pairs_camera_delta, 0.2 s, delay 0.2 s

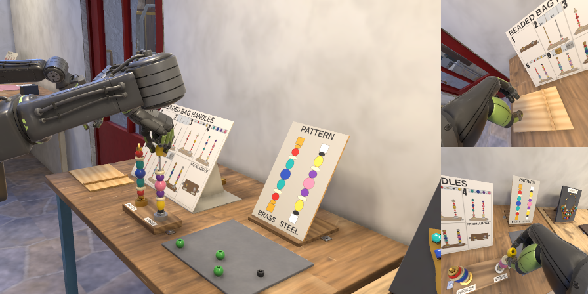R -161 3 1141, -2 83 55, 100 2 1, 9, tips 15 29 125, 15 62 125, 7 45 64, -10 43 57, -21 41 52. L -444 -76 1476, -1 96 28, -60 22 -77, 25, tips 15 -27 125, 23 -67 125, 6 -66 126, -10 -40 66, -21 -39 60. Base. Camera 547, 2 -96 -27

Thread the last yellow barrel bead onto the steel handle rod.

R: position x=+0 y=+2 z=+0 grip=-9 thumb thumb_x=+2 thumb_y=+7 thumb_z=-2 index index_x=+1 index_y=-8 index_z=-2 middle middle_x=+0 middle_y=+0 middle_z=+0 ring ring_x=+0 ring_y=+0 ring_z=+0 little little_x=+0 little_y=+0 little_z=+0 | L: position x=+0 y=+0 z=+0 grip=+1 thumb thumb_x=+0 thumb_y=+0 thumb_z=+0 index index_x=+0 index_y=+0 index_z=+0 middle middle_x=+0 middle_y=-1 middle_z=-1 ring ring_x=+0 ring_y=+0 ring_z=+0 little little_x=+1 little_y=+0 little_z=-1 | base forward=+0 left=+0 turn_left=+0.0
